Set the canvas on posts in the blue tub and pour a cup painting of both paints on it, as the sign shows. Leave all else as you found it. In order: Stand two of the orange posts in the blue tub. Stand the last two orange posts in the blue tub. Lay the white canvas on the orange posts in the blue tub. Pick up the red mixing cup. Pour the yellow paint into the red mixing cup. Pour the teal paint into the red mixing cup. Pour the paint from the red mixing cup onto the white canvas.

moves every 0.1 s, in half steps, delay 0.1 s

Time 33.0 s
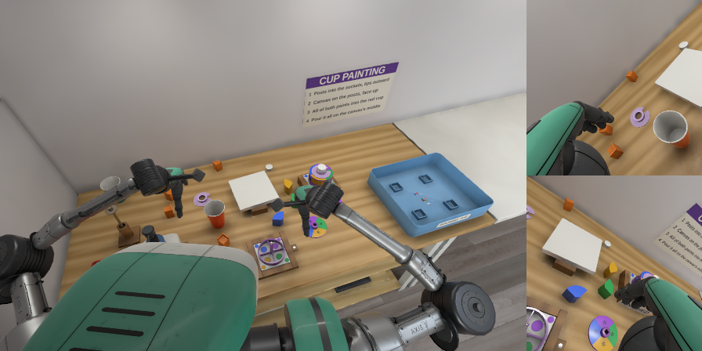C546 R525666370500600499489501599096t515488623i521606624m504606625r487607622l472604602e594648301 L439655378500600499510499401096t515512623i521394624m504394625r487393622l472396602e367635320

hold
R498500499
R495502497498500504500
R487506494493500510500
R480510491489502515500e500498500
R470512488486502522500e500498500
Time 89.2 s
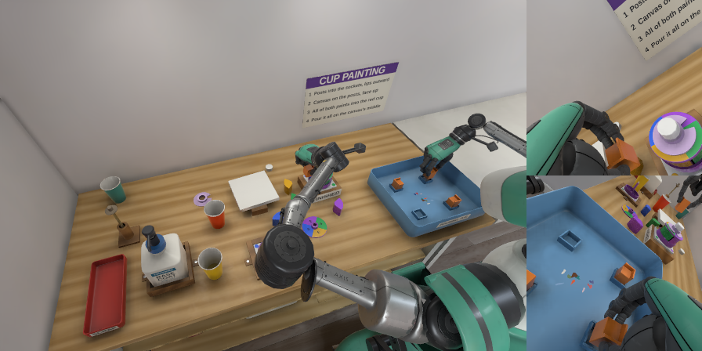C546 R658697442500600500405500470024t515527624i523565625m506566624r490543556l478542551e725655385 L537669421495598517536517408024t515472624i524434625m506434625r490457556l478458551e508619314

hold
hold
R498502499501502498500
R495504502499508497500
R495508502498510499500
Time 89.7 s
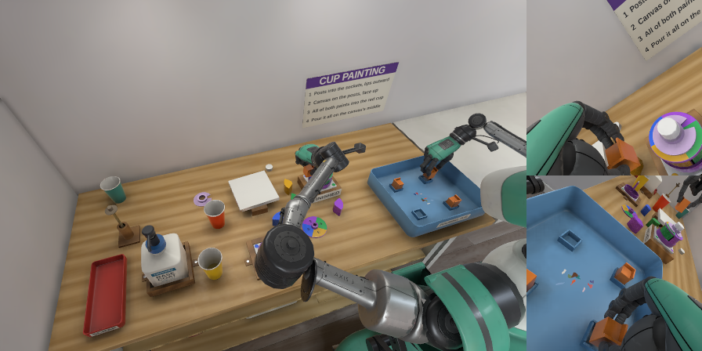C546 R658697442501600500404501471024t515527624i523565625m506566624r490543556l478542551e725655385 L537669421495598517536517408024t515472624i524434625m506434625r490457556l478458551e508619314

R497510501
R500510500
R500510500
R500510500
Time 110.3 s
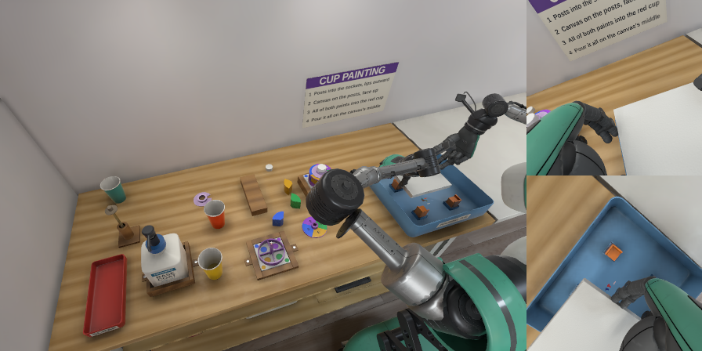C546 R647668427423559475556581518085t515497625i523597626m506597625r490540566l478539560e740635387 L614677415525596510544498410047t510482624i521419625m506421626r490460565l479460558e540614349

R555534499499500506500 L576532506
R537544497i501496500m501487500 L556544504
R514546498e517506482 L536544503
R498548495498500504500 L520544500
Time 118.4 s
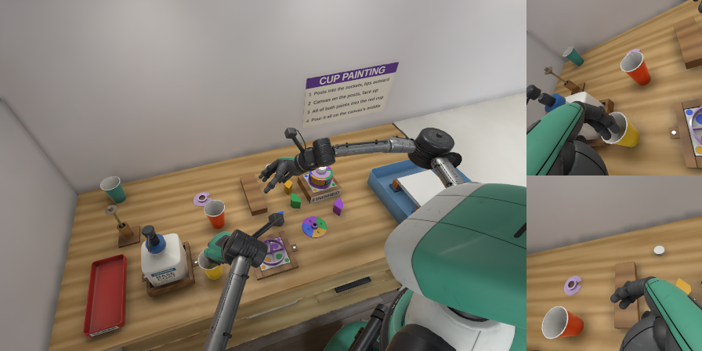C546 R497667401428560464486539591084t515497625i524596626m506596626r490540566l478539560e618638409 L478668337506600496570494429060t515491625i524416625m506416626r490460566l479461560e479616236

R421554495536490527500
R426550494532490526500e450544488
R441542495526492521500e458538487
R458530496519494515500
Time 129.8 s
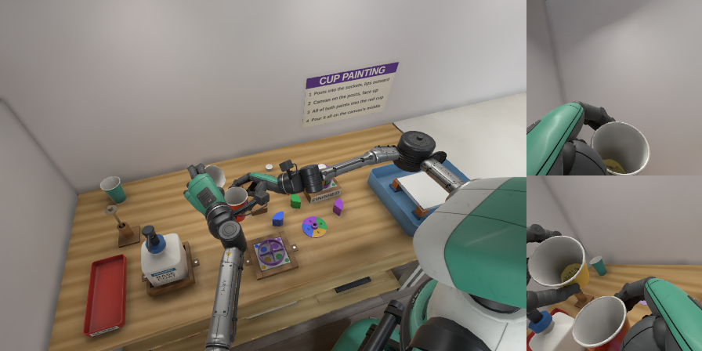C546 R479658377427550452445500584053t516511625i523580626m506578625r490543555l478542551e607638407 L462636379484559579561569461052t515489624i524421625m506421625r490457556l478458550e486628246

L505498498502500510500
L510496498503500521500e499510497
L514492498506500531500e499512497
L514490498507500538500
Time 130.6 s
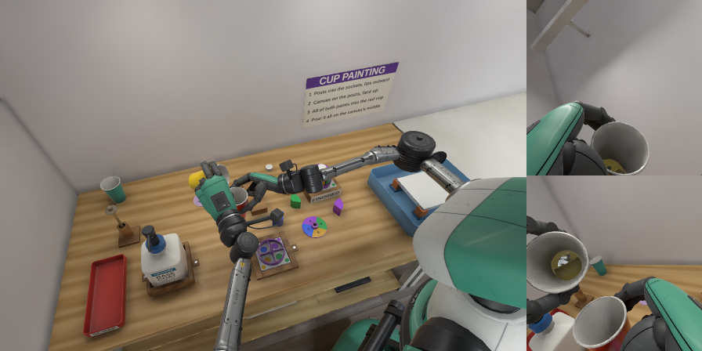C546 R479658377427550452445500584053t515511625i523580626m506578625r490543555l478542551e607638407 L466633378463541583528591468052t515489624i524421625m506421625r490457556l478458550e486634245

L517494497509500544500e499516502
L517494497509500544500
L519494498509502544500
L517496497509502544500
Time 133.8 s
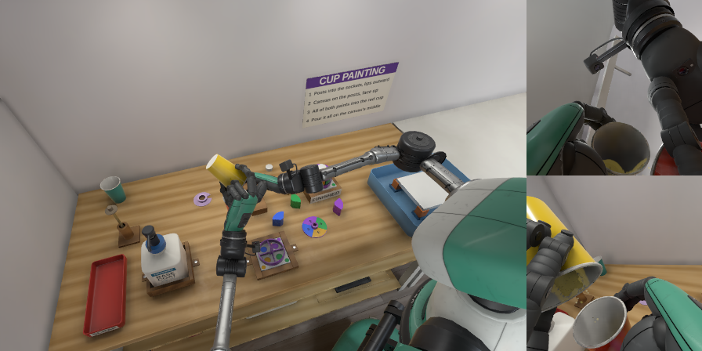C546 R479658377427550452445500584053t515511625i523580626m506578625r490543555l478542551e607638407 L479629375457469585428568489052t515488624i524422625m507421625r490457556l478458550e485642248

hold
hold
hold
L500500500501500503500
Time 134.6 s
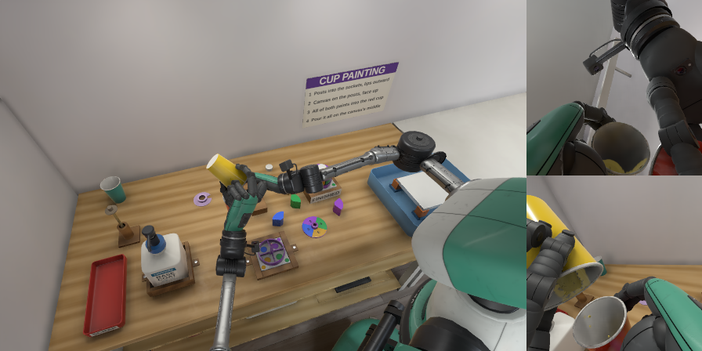C546 R479658377427550452445500584053t515511625i523580626m506578625r490543555l478542551e607638407 L479629375458467584426567489052t515488624i524422625m507421625r490457556l478458550e485642249

L503500499500500504500
hold
L503498499501500503500
L503498499501500503500
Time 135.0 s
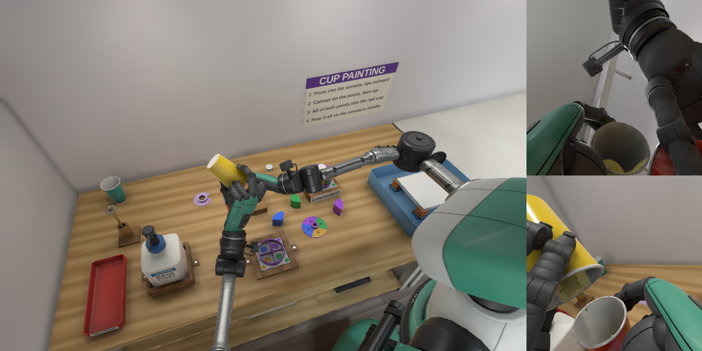C546 R479658377427550452445500584053t515511625i523580626m506578625r490543555l478542551e607638407 L479629375458466584425565489052t515488624i524422625m507421625r490457556l478458550e485642249

L500498500501500503500
L500498500501500503500
L503500499500500504500
hold
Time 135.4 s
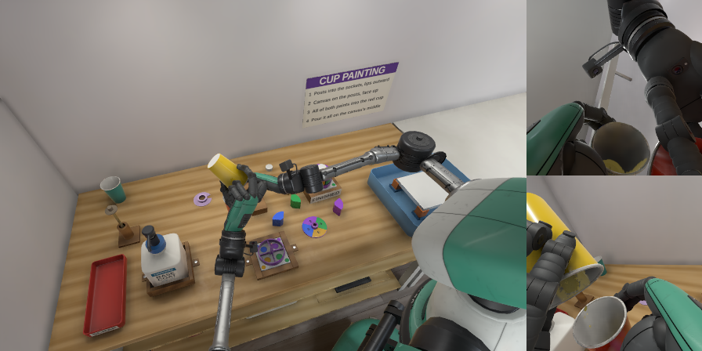C546 R479658377427550452445500584053t515511625i523580626m506578625r490543555l478542551e607638407 L480629375459464584423563490052t515488624i524422625m507421625r490457556l478458550e485642249

L501498498501500503500
L501498498501500503500
hold
L503500499501500503500
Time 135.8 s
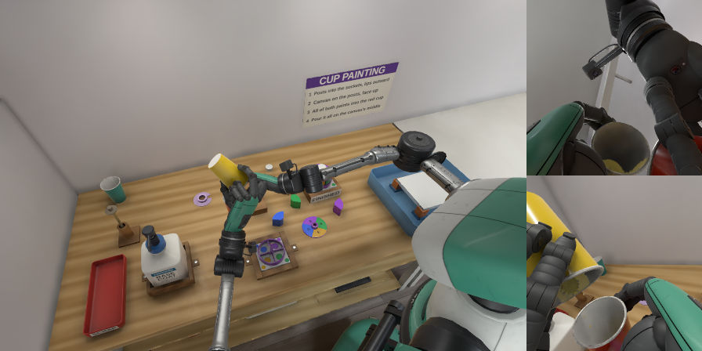C546 R479658377427550452445500584053t515511625i523580626m506578625r490543555l478542551e607638407 L480629375460463584422562490052t515488624i524422625m507421625r490457556l478458550e485642249

L503500499500500504500
hold
L502498501501500503500
L503498499501500503500
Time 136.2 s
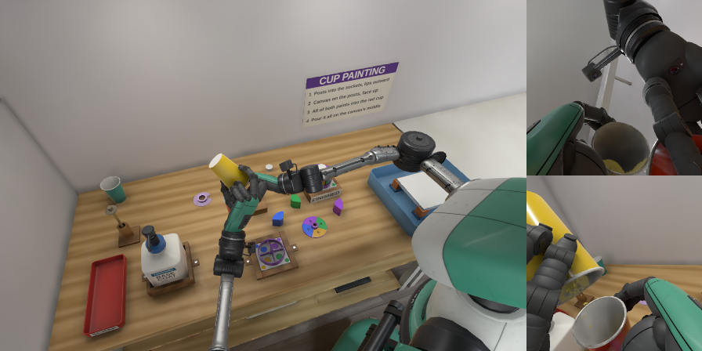C546 R479658377427550452445500584053t515511625i523580626m506578625r490543555l478542551e607638407 L480629375461462584421560490052t515488624i524422625m507421625r490457556l478458550e485642249

L503500499501500503500
Rt499509499i500496499m500495498 L501500498501500503500
L502500501501500503500
L502498501500500504500
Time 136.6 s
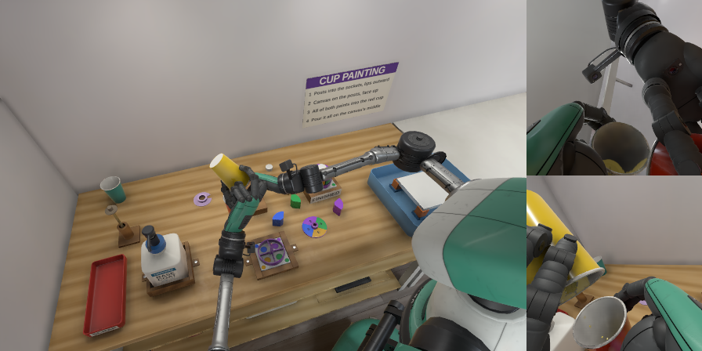C546 R479658377427550452445500584053t514511624i523580625m506578625r490543555l478542551e607638407 L481629375462461584420559491052t515488624i524422625m507421625r490457556l478458550e485642250

hold
L501500498
L501500498501500503500
L503500499
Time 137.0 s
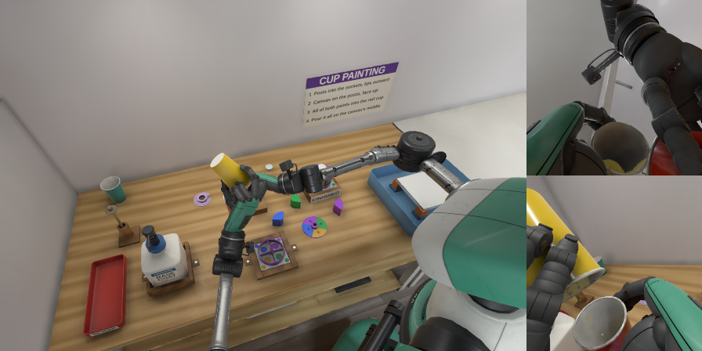C546 R479658377427550452445500584053t514511624i524580625m506578625r490543555l478542551e607638407 L481629375462460583418557491052t515488624i524422625m507421625r490457556l478458550e485642250

L502500501500500504500
Rt502509499
L503498499501500503500
L503498499501500503500
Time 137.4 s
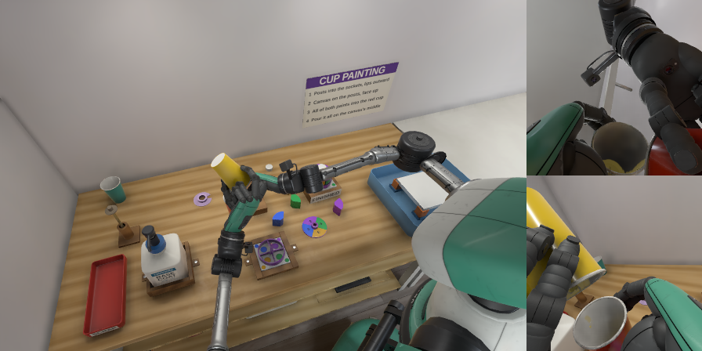C546 R479658377427550452445500584053t515511624i524580625m506578625r490543555l478542551e607638407 L481629375463458583417555491052t515488624i524422625m507421625r490457556l478458550e485642250

hold
hold
hold
hold
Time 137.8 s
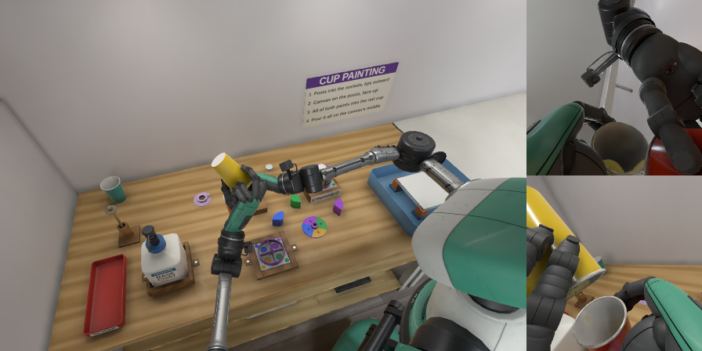C546 R479658377427550452445500584053t515511624i524580625m506578625r490543555l478542551e607638407 L481629375464458583417554491052t515488624i524422625m507421625r490457556l478458550e485642250

hold
hold
hold
hold
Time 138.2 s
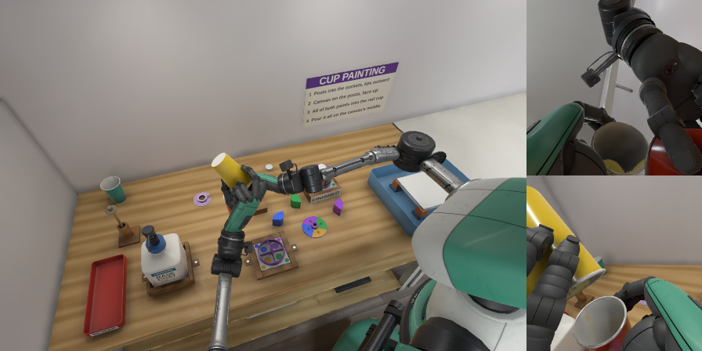C546 R479658377427550452445500584053t515511624i524580625m506578625r490543555l478542551e607638407 L481629375464458583417554491052t515488624i524422625m507421625r490457556l478458550e485642250

hold
hold
hold
hold
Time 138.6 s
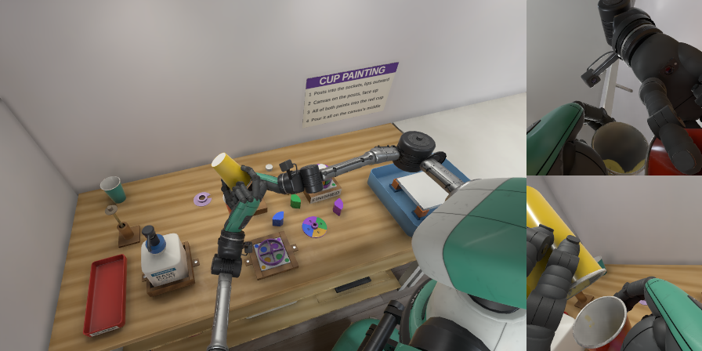C546 R479658377427550452445500584053t515511624i524580625m506578625r490543555l478542551e607638407 L481629375464458583417554491052t515488624i524422625m507421625r490457556l478458550e485642250

hold
hold
hold
hold
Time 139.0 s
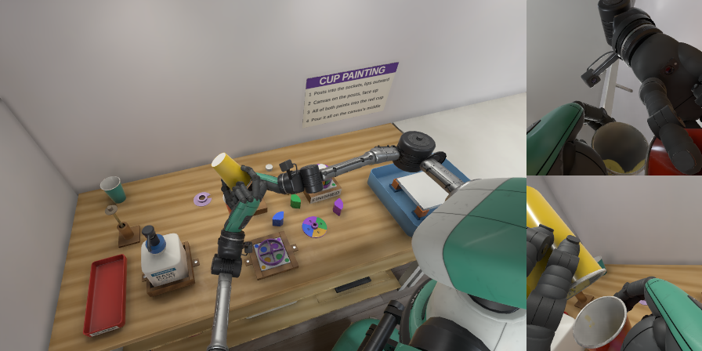C546 R479658377427550452445500584053t515511624i524580625m506578625r490543555l478542551e607638407 L481629375464458583417554491052t515488624i524422625m507421625r490457556l478458550e485642250

hold
hold
hold
hold
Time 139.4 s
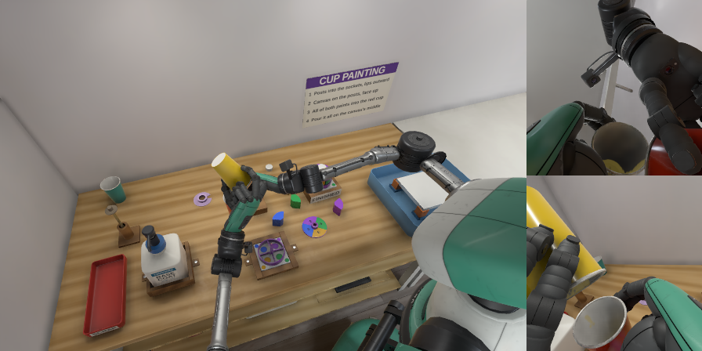C546 R479658377427550452445500584053t515511624i524580625m506578625r490543555l478542551e607638407 L481629375464458583417554491052t515488624i524422625m507421625r490457556l478458550e485642250

hold
hold
hold
hold
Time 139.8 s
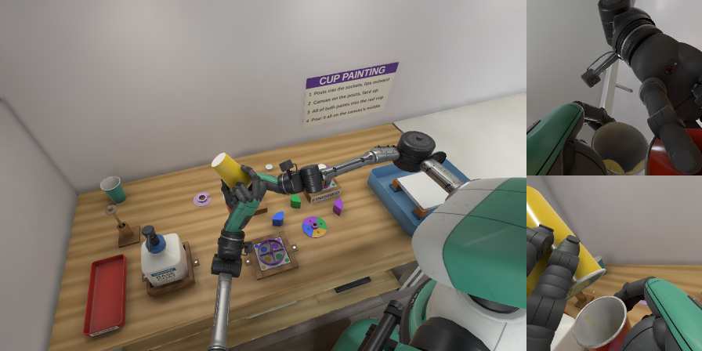C546 R479658377427550452445500584053t515511624i524580625m506578625r490543555l478542551e607638407 L481629375464458583417554491052t515488624i524422625m507421625r490457556l478458550e485642250

hold
hold
hold
hold
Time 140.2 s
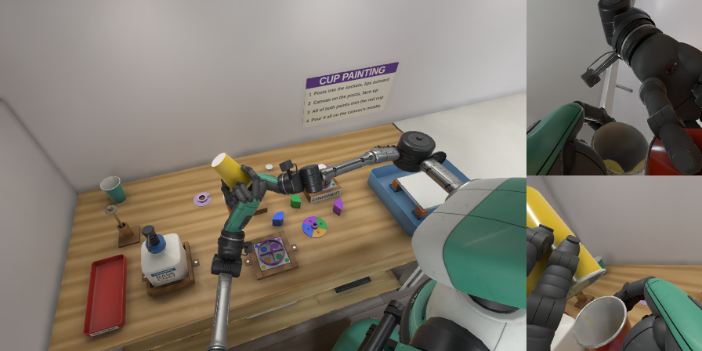C546 R479658377427550452445500584053t515511624i524580625m506578625r490543555l478542551e607638407 L481629375464458583417554491052t515488624i524422625m507421625r490457556l478458550e485642250

hold
hold
hold
hold
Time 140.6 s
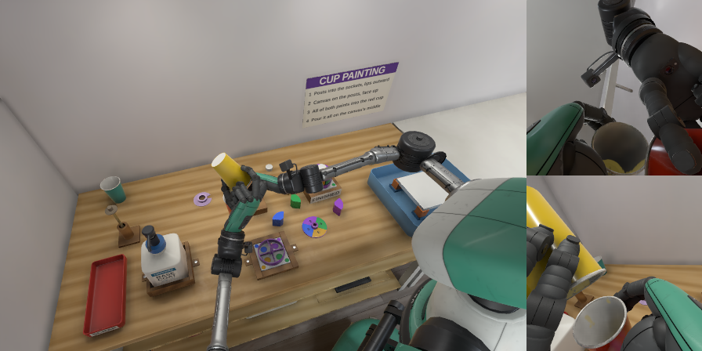C546 R479658377427550452445500584053t515511624i524580625m506578625r490543555l478542551e607638407 L481629375464458583417554491052t515488624i524422625m507421625r490457556l478458550e485642250

hold
hold
hold
hold
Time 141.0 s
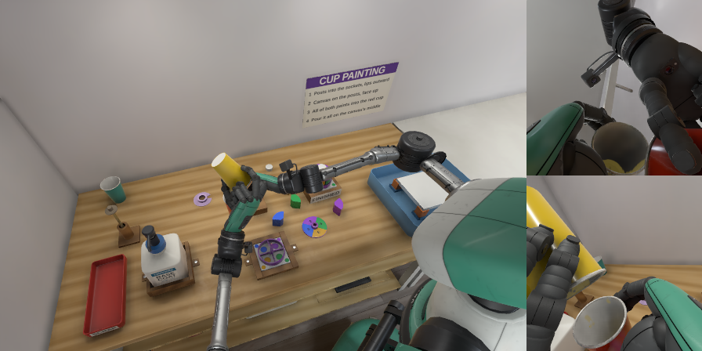C546 R479658377427550452445500584053t515511624i524580625m506578625r490543555l478542551e607638407 L481629375464458583417554491052t515488624i524422625m507421625r490457556l478458550e485642250

L497500501498500490500
L493498501496500476500e501496494
L487498500493500462500
L481498502490500454500
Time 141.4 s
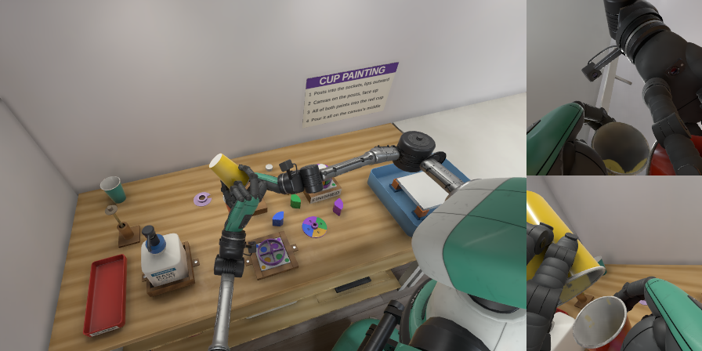C546 R479658377427550452445500584053t515511624i524580625m506578625r490543555l478542551e607638407 L480629375459465584424564490052t515488624i524422625m507421625r490457556l478458550e485642249

L481498502489500451500
L481496502490500449500
L479496503490500449500
L479496503490500449500
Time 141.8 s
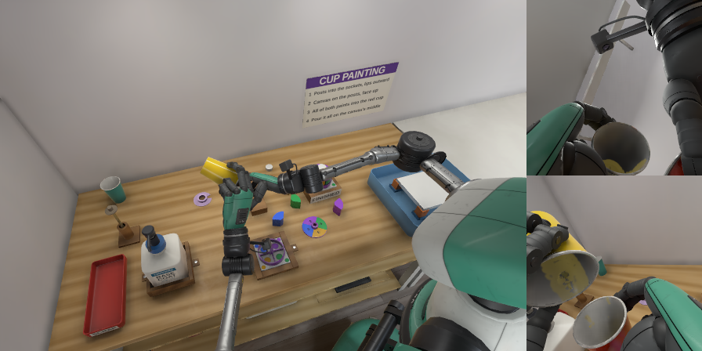C546 R479658377427550452445500584053t515511624i524580625m506578625r490543555l478542551e607638407 L474630376450492586457588483052t515488624i524422625m507421625r490457556l478458550e486643246

L479496503490498449500e501488494
L479498503490498449500e500484496
L479500503490500449500e500484496
L481504502490500449500e500484496
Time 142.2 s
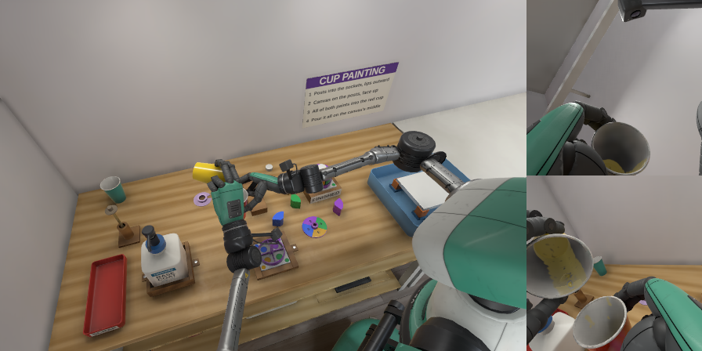C546 R479658377427550452445500584053t515511624i524580625m506578625r490543555l478542551e607638407 L470630377451515586488596476052t515488624i524422625m507421625r490457556l478458550e486641245

L481504502490500449500e501480498
L481504502490500449500e501476498
L481504502490498449500e501472498
L481510502490498449500e501472503
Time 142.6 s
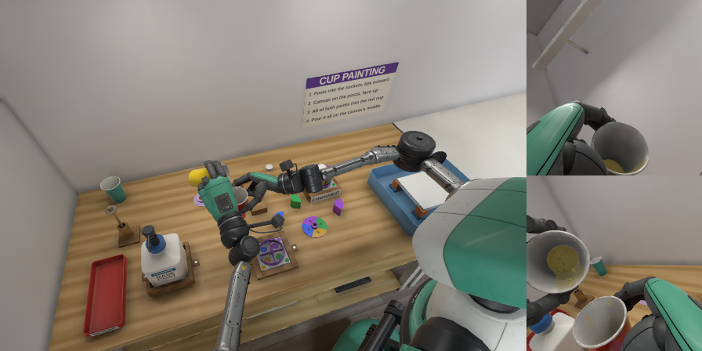C546 R479658377427550452445500584053t515511624i524580625m506578625r490543555l478542551e607638407 L467632378462539584524592468052t515488624i524422625m507421625r490457556l478458550e486637244

L479510503490500449500
L479512503488500448500
L469512506488500448500
L459512508490500449500
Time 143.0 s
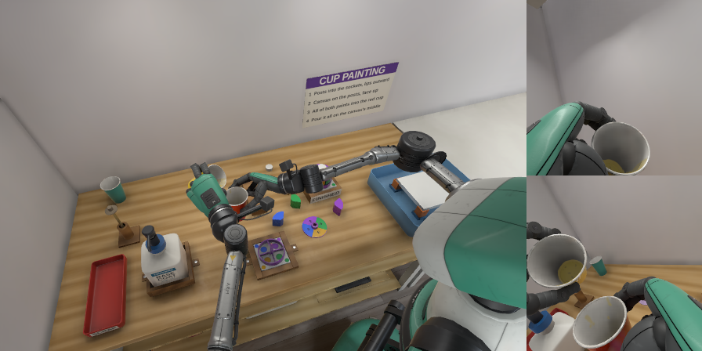C546 R479658376427550452445500584053t515511624i524580625m506578625r490543555l478542551e607638407 L461636379483559579560570461052t515488624i524422625m507421625r490457556l478458550e486629246

L450514503492496450500
L451520493494490451500e504464511
L476534467499478458500e505488485
Rt500509500 L503548442503464464500
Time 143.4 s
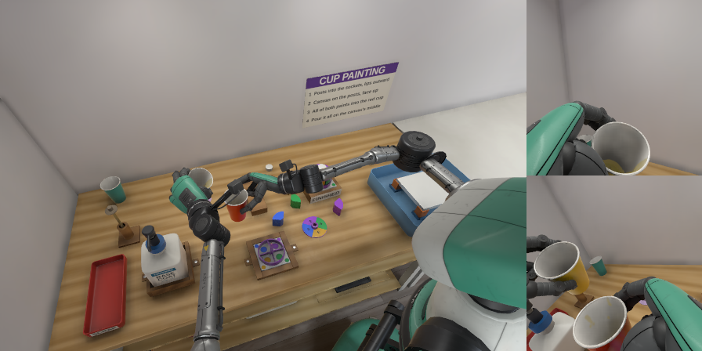C546 R479658377427550452445501584053t515511624i524580625m506578625r490543555l478542551e607639407 L453642377499565576583543464052t515488624i524422625m507421625r490457556l478458550e487624247

L516554428505458469500
L520560428506456472500
L520568432506456472500
L518578436504458473500e504522478
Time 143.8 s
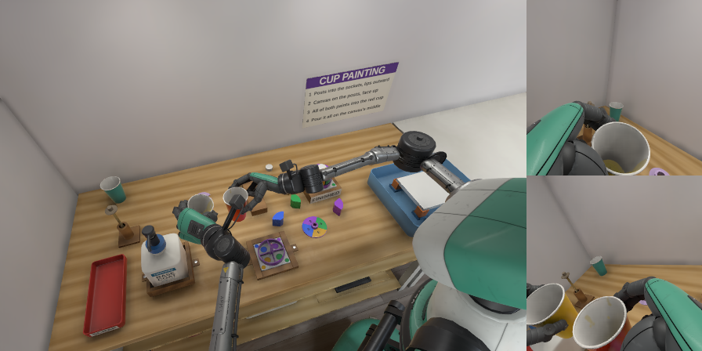C546 R479658376427550452445500584053t515511624i524580625m506578625r490543555l478542551e607638407 L456653363490563577596526491052t515488624i524422625m507421625r490457556l478458550e488629239

L516590446505462476500e501522487
L513598458504466478500e498524499
L511604467503470479500e495528511
L509598476503474484500e494526517
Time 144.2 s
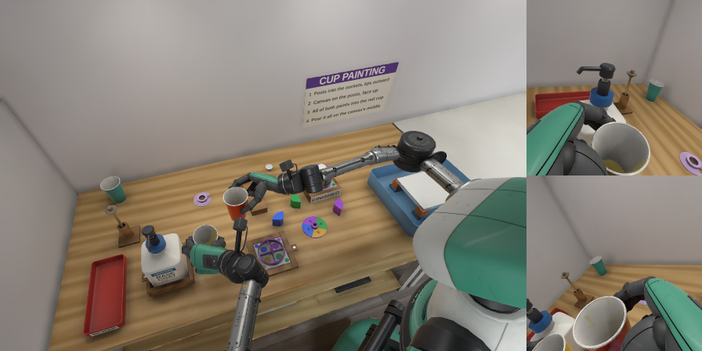C546 R479658376427550452445500584053t515511624i524580625m506578625r490543555l478542551e607638407 L458672352481564575598508519052t515488624i524422625m507421625r490457556l478458550e488634236

L507586485501482489500
L503568493501490494500
L503556495
L501542498
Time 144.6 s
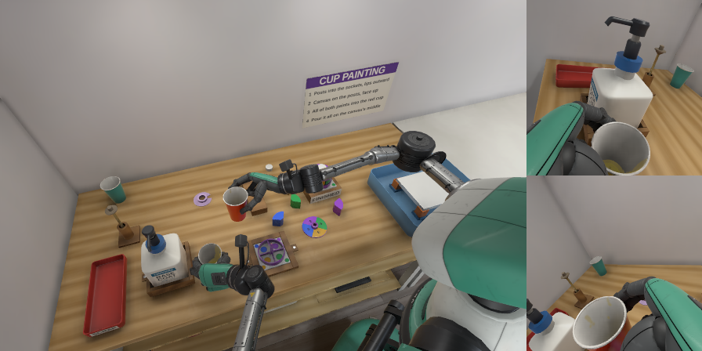C546 R479658377427550452445500584053t515511624i524580625m506578625r490543555l478542551e607638407 L459692349477564573595500530052t515488624i524422625m507421625r490457556l478458550e487641240

L500524500
hold
hold
hold
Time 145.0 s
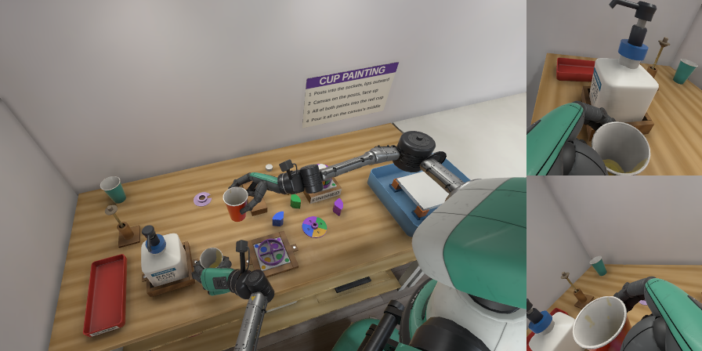C546 R479658377427550452445500584053t515511624i524580625m506578625r490543555l478542551e607638407 L459695349477564573595500530052t515488624i524422625m507421625r490457556l478458550e487642241

hold
hold
hold
L501498498t500492500m500505499
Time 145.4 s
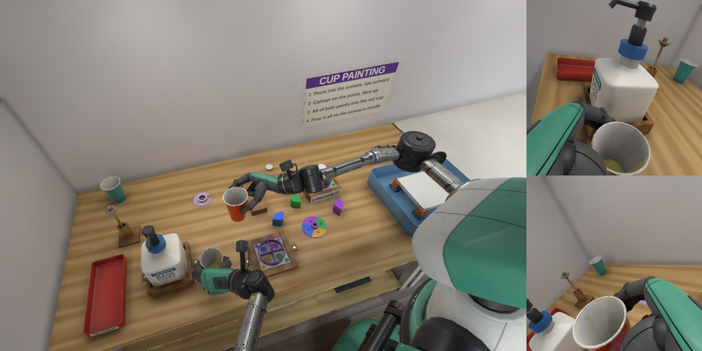C546 R479658377427550452445500584053t515511624i524580625m506578625r490543555l478542551e607638407 L459695349477564573595500530052t515488624i524422625m507421625r490457556l478458550e487642241

Lt500497500i500502500m500502500
L501496498t500501500i500499500m500499500
L501496498t500501500i500498500
L501496498t500501500i500498500m500498500
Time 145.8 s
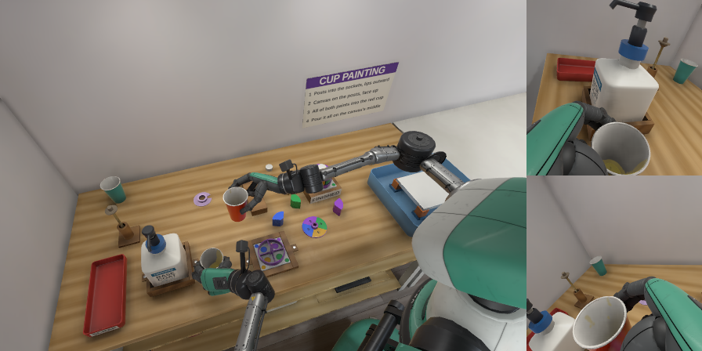C546 R479658377427550452445500584053t515511624i524580625m506578625r490543555l478542551e607638407 L459694349477564573595500530054t515490624i524421625m507420626r490457556l478458550e487642240

L500496496t500502500i500498500m500498500
Lt500504500i500494500m500494500r500501501l500500501
L503494495t500509500i500489500m500489500r500502504l500502504
L507484485t500513500i500485500m500485500l501503504
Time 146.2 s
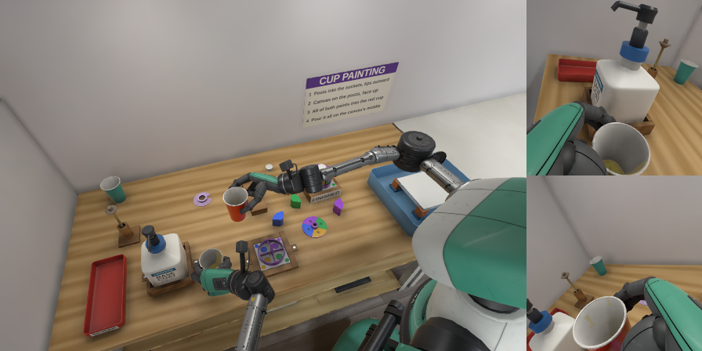C546 R479658377427550452445500584053t515511624i524580625m506578625r490543555l478542551e607638407 L459694348477564573595500530063t515493624i524416625m507416626r490458556l478458551e487642240

L509470471t500510500i499488500m500488500r500501506l500501504
L514450451l500500502e518480442
L511436437t500501500r500501504l500500502e527476427
Ri499496500m500496499 L482434439500506500500r500501503
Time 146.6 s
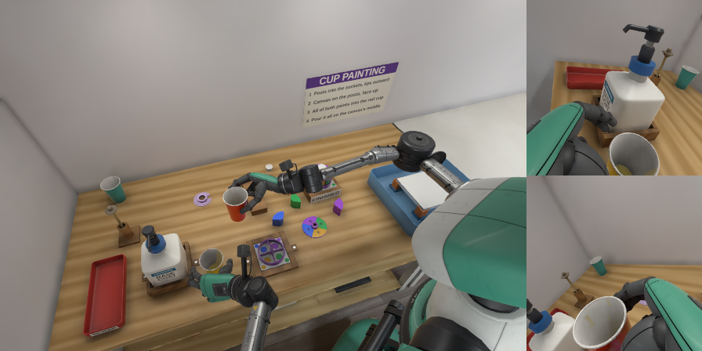C546 R479658377427550452445500584053t515511624i524580625m506578625r490543555l478542551e607638407 L461686340477564573595500530088t515505624i523402625m507402626r490459563l478460556e489639232

L444440450500512500500r500500502l501500502
L419446461500516500500r500500502
L410450465500516500500l500500502
L408450466500516500500l500500502
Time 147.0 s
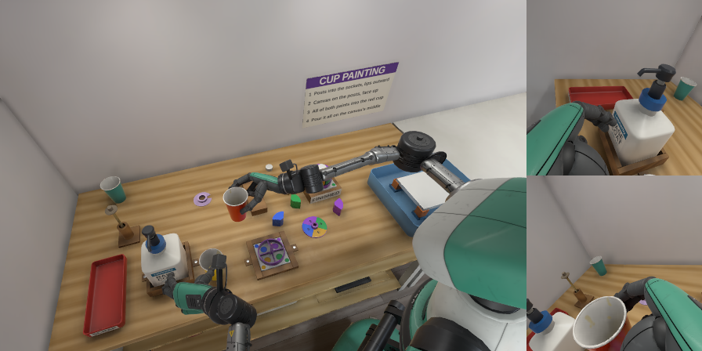C546 R479658377427550452445500584053t515511624i523580625m506578625r490543555l478542551e607638407 L446672329485564575598500520088t515505624i523402625m507402626r490460566l479461558e498637215

L409450467500516500500
L409450469500516500500
L409452469500516500500
L409452469499516502500
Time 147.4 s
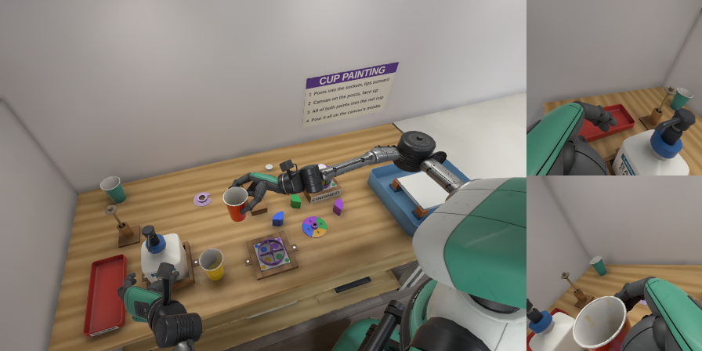C546 R479658376427550453445500584053t515511624i523580625m506578625r490543555l478542551e607638407 L429662324493564576600499509088t515505624i523402625m507402626r490460566l478461559e498636214

L409452467499516502500
L411454468500516500500e477480536
L417456471500514500500
L432462475499512502500
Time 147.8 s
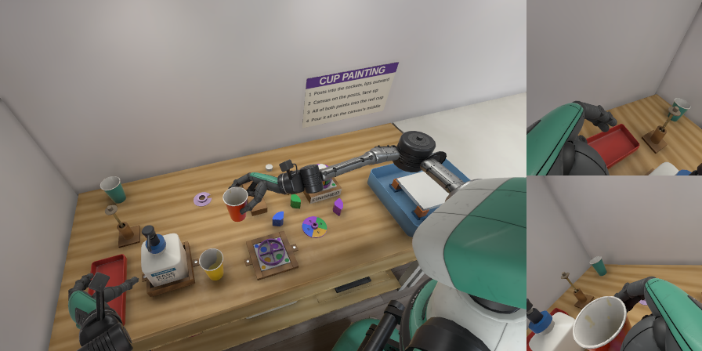C546 R479658376427550453445500584053t515511624i523580625m506578625r490543555l478542551e607638407 L407651317503564577600500496088t515505624i523402625m507402626r490460566l478461560e494632222

L453476483499508502500
L476486491500504500500
hold
hold
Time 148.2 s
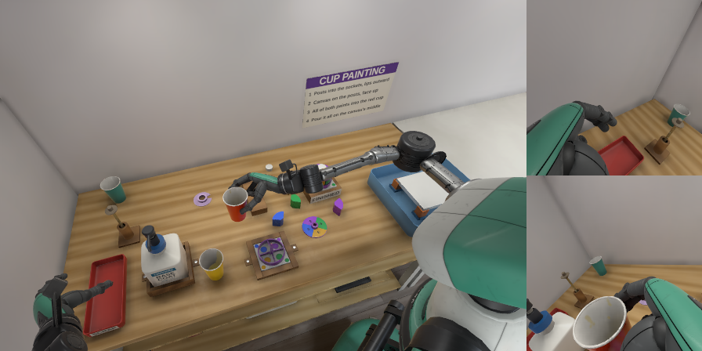C546 R479658377427550452445500584053t515511624i523580625m506578625r490543555l478542551e607638407 L400647314507564576600500491088t515505624i523402625m507402626r490460566l478461560e491631227

L500498500
hold
hold
B503504496
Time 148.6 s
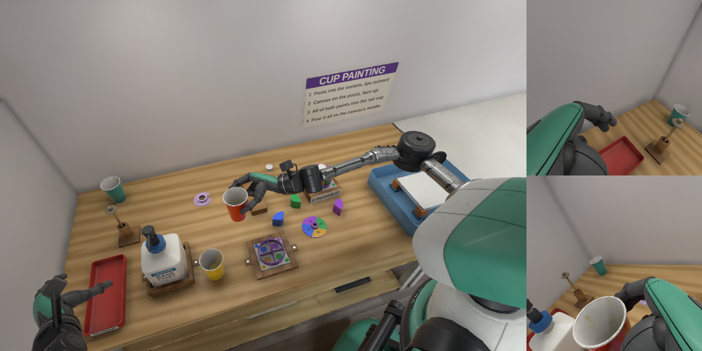C546 R479658376427550452445500584053t515511624i523580625m506578625r490543555l478542551e607638407 L400647314507564576600500491088t515505624i523402625m507402626r490460566l478461560e491631228

B508511489
B514520480
L492508498 B519527473
B524534466
